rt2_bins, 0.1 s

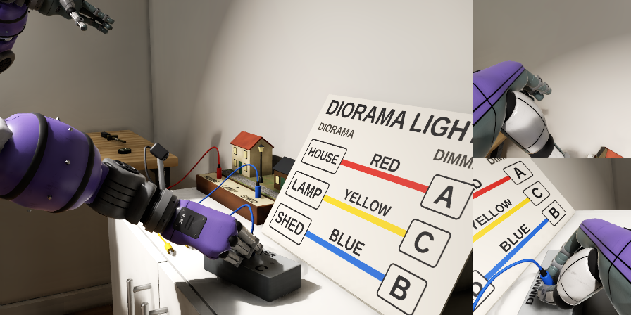R 546 -542 855, 77 20 -60, 25 -97 1, 7, tips 17 31 124, 16 62 126, 6 45 64, -10 42 57. L 517 139 1211, 59 -54 -60, -74 -66 -13, 96, tips 15 12 123, 21 -106 124, 4 -106 125, -13 -107 122. Base. Camera 163 -1159 1159, 49 84 -22, 86 -51 0

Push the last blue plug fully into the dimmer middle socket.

0 128 128 128 128 128 128 229 128 128 128 128 128 128 128 127 130 128 128 129 128 128 128 128 128 128 0 128 128 128 128 128 128 128 128 128 128 128 128 128 128 128
